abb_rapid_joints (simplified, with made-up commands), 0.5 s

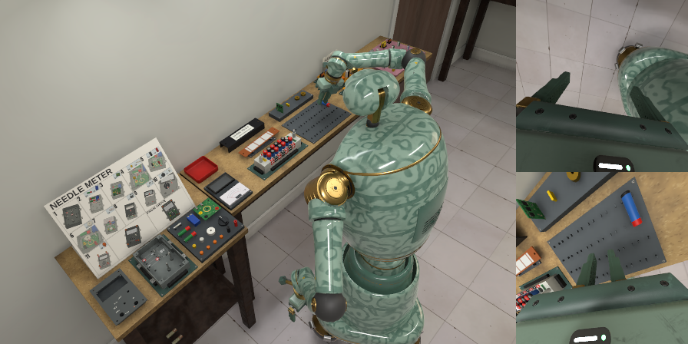R joints 115 64 -100 108 -115 86 -143, 553 -308 891, 24 13 -96, -28 -94 -20, 22. L joints -39 41 -13 112 30 -58 48, 108 341 497, 0 0 -100, 1 -100 0, 110. Torso joints 200. Base. Camera -347 895 1983, 53 -46 -71, -71 -70 -7
T_ROB_R: MoveAbsJ [115.2,64.3,-100.2,107.9,-115.4,85.9,-143.5], v10, fine, tool0;
T_ROB_R: g_MoveTo 22.1;
T_ROB_L: MoveAbsJ [-39.2,40.8,-13.0,112.1,30.2,-58.5,47.9], v10, fine, tool0;
T_ROB_L: g_MoveTo 110.0;
Set_torso [199.9];
Set_base [0.0,0.0,0.0];

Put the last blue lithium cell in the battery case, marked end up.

T_ROB_R: MoveAbsJ [110.6,74.6,-104.1,113.0,-131.8,70.2,-153.1], v200, fine, tool0;
